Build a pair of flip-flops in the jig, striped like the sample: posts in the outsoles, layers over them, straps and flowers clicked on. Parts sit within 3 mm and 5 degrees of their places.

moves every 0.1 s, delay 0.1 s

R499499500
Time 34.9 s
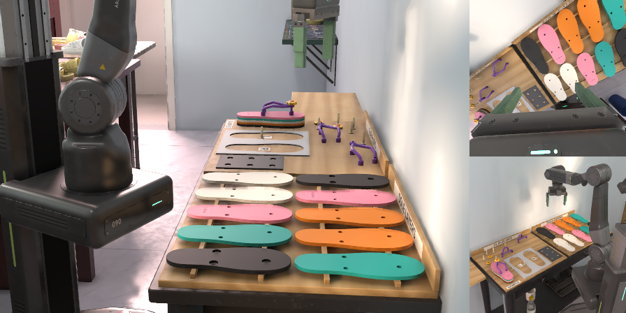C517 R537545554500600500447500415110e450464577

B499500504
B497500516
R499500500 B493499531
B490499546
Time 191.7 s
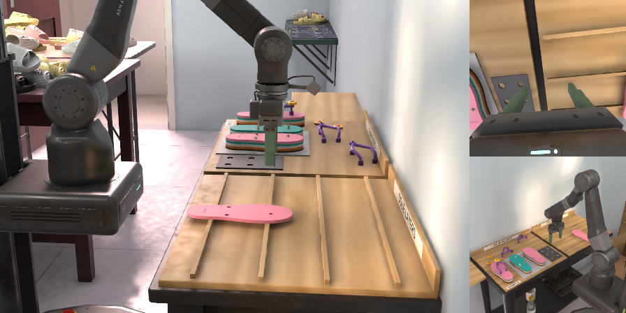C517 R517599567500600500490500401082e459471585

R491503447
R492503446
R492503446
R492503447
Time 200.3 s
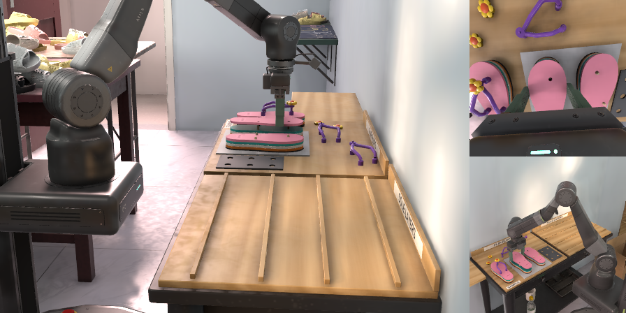C517 R527599652500600500491500400075e463480626

R499507499
R499507499
R499504499
R499501499
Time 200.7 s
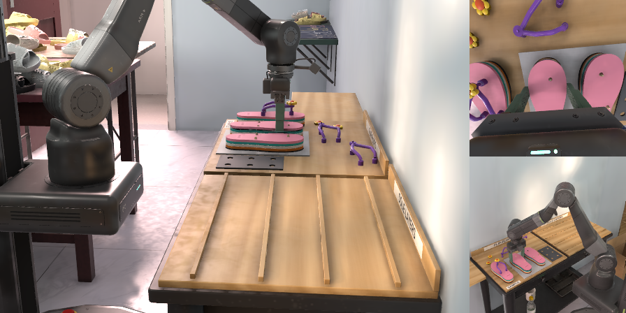C517 R527603652500600500491500400075e464481626

hold
hold
R499499499500500500510
hold
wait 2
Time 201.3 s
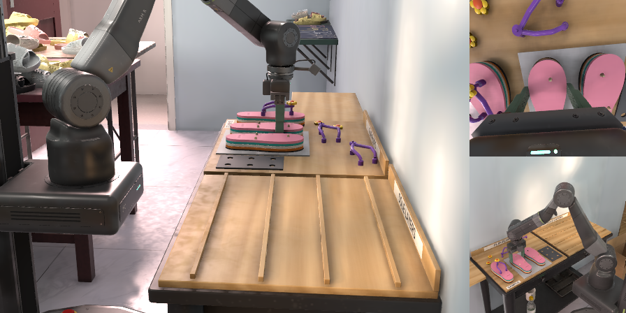C517 R527603652500600500491500400084e464481627

hold
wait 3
R500492499500499500485
R501486499500497500500
R504486498500492500500
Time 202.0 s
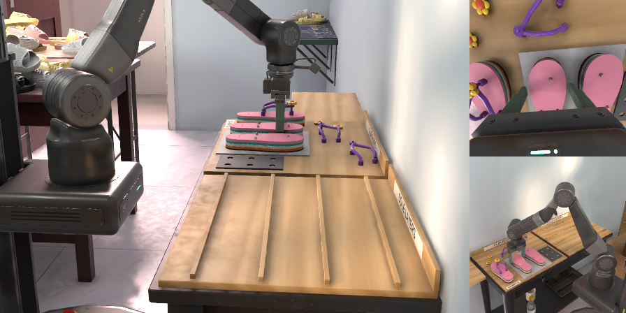C517 R528600652500600500493500400085e463480626

R508491498500486500500
R514494497500478500500
R518495496500470500500
R520496495500466500500
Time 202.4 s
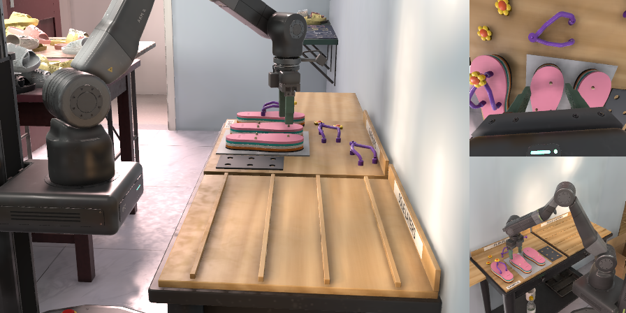C517 R533597651500600500524500403070e465481625

R521497495500464500500
R522498495500463499500
R522500495500463499500
R522500495500463500500
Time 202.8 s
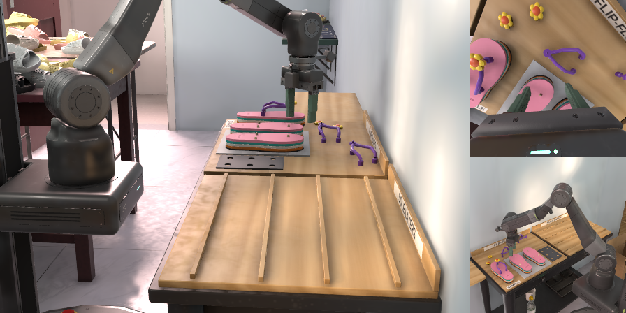C517 R543597649500600500571500429070e471485625

R522500495500463500500
R521501495500463500500
R521501495500463500500
R519501495500466500500
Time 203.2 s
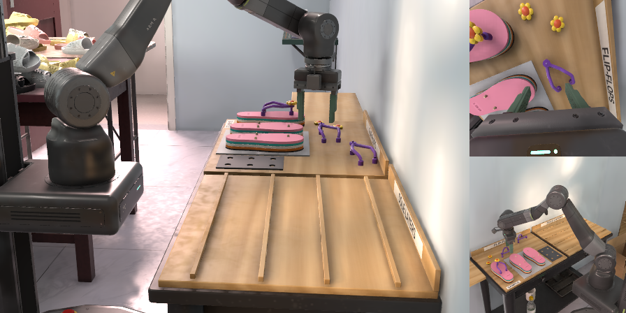C517 R553597648500600500597500476070e477490625

R516501496500471499500
R511500497500479499500
R507500498500487500500
R503500499500494500500
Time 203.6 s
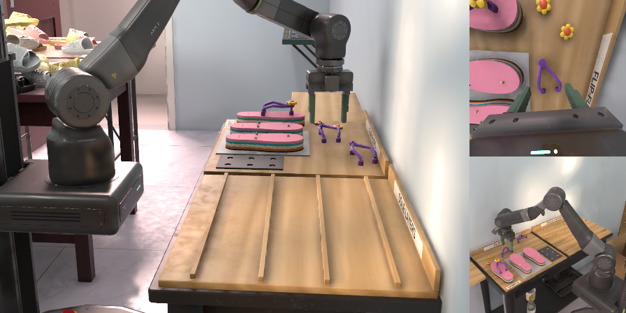C517 R558598646500600499600500509070e481493625

hold
hold
R499499499
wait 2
R499506500
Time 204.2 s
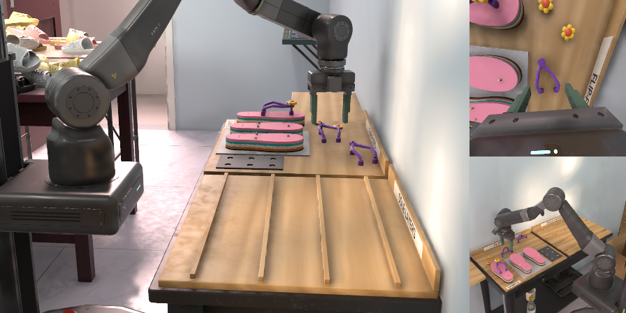C517 R558598646500600500599500511070e481493625

R499514500501500500500
R499515500
R499511499
R499505499
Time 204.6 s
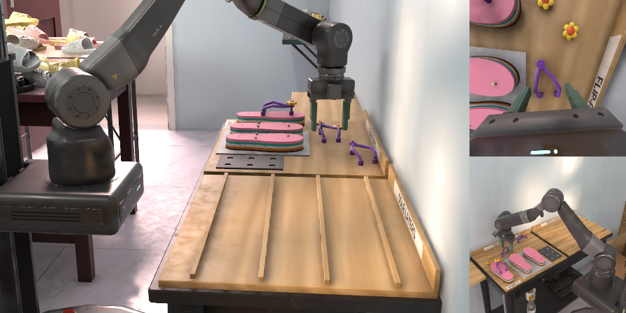C517 R558604647500600500599500511070e483495626

hold
R499499499
R499499500500500500460
R499499500500500500460
R499499499500500500460
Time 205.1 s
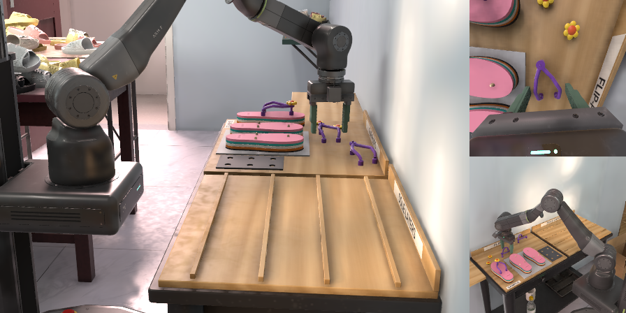C517 R558604647500600500599500511068e483496626

R499499499500500500460
R499499499500500500490
R499499500500500500490
R499499499500500499490
hold
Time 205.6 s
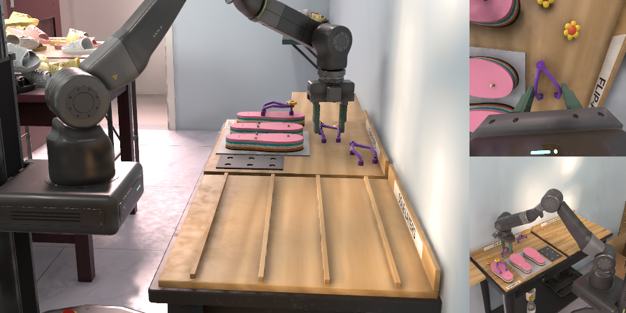C517 R558604647500600500599500511054e483495626

R499499499500500500500
hold
hold
hold
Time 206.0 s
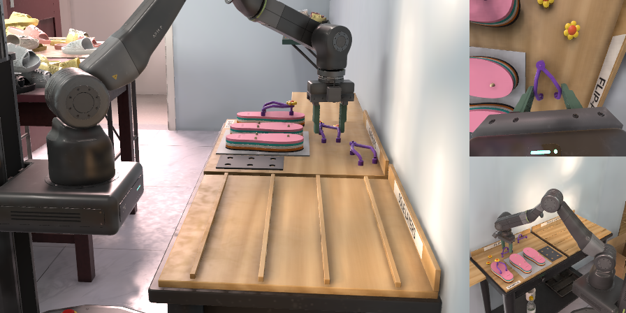C517 R558604647500600500599500511054e483495626

hold
R498490499500502500500
R494481497500507500500
R485477492500517500500
R477480487500527500500
R472483485500535500500
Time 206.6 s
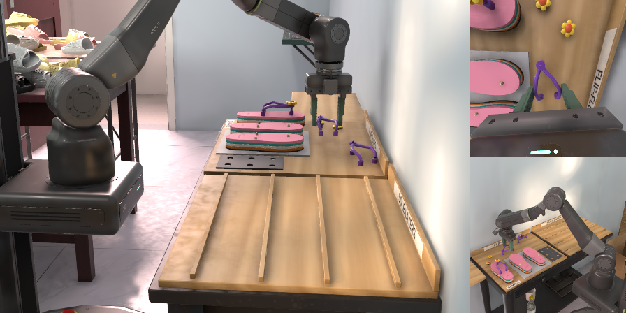C517 R554597644500600500600500493054e477489623

R469486484500538500500
R467489483500539500500
R467491482500540500500
R467492483500540501500
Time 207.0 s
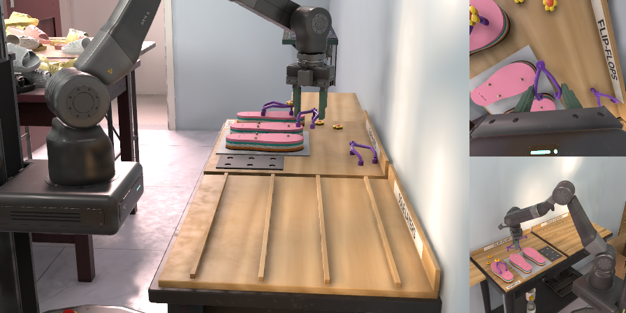C517 R541592638501600500581500441054e466479617

R468493483500540501500
R468495483500540500500
R468497483500539500500
R470500484500536500500
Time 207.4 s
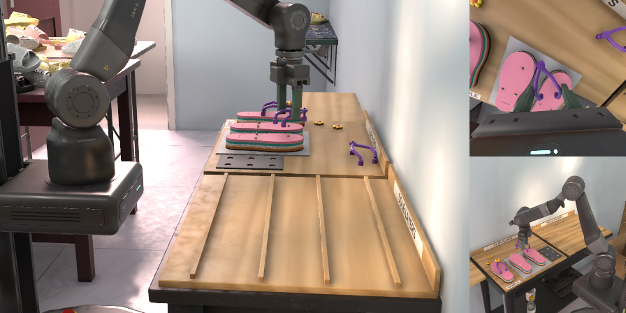C517 R528590631500600500534500406054e456473612

R474503486500532500500
R481507490500523501500
R489508494500513501500
R495506497500506500500
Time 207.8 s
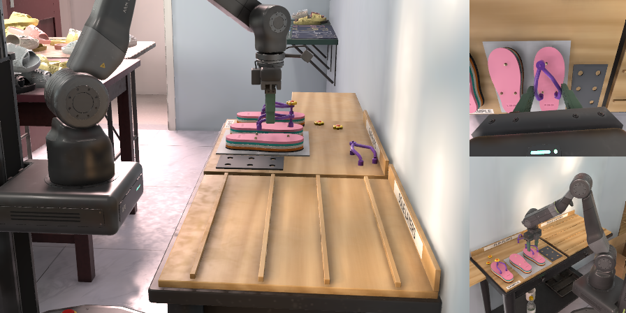C517 R518592626500600500494500400054e452470610

hold
hold
hold
hold
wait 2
